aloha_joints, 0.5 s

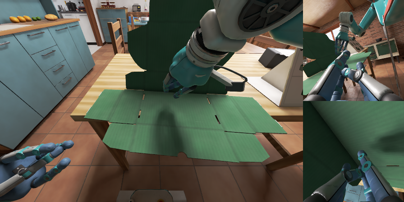R joints 55 32 -66 124 34 -95 -13, 400 -69 841, 46 13 -88, -24 97 1, 0, tips 0 20 111, 21 0 132, 0 24 131, -18 0 131. L joints -23 9 1 96 125 -92 9, 222 178 813, 20 -90 40, -91 -2 41, 0, tips 0 -21 112, 18 0 131, 0 -25 131, -18 0 131. Torso joints 415. Base. Head 0 43. Camera 159 0 1012, 73 0 -68, 0 -100 0
[-0.397, 0.162, 0.024, 1.679, 2.182, -1.613, 0.151, 0.00, 0.000, -0.021, 0.112, 0.018, 0.000, 0.131, 0.000, -0.025, 0.131, -0.018, 0.000, 0.131, 0.956, 0.563, -1.154, 2.160, 0.600, -1.651, -0.231, 0.00, 0.000, 0.020, 0.111, 0.021, 0.000, 0.132, 0.000, 0.024, 0.131, -0.018, 0.000, 0.131, 0.415, 0.000, 0.000, 0.000, 0.001, 0.750]

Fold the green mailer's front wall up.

[-0.424, -0.027, -0.088, 1.485, 1.993, -1.580, -0.246, 0.00, 0.000, -0.023, 0.109, 0.018, 0.000, 0.131, 0.000, -0.021, 0.130, -0.018, 0.000, 0.131, 0.896, 0.545, -0.996, 2.018, 0.833, -1.640, -0.152, 0.00, 0.000, 0.021, 0.110, 0.021, 0.000, 0.132, 0.000, 0.021, 0.130, -0.018, 0.000, 0.131, 0.415, 0.000, 0.000, 0.000, 0.000, 0.749]
